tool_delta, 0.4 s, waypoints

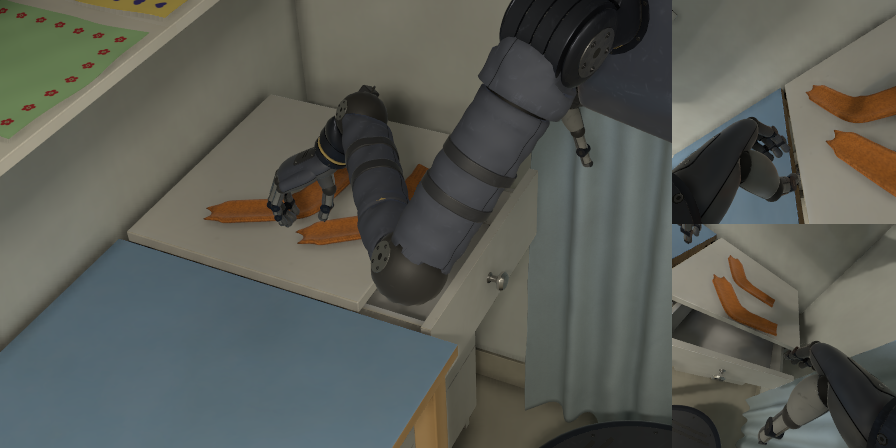R 256 1031 1466, -1 100 0, -70 -1 72, 96, tips 15 -12 123, 21 106 124, 4 106 125, -13 107 122, -28 104 102. L -140 1060 1381, -1 100 0, 96 1 -27, 32, tips 15 -24 124, 21 -71 125, 4 -71 125, -12 -71 122, -27 -73 109. Base. Camera 1962, -6 62 78, 100 9 0

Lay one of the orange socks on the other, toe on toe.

R499504501501500500500 L503498502499500500499t500500500i500500500m500500500r500500500l500500500 B572497452
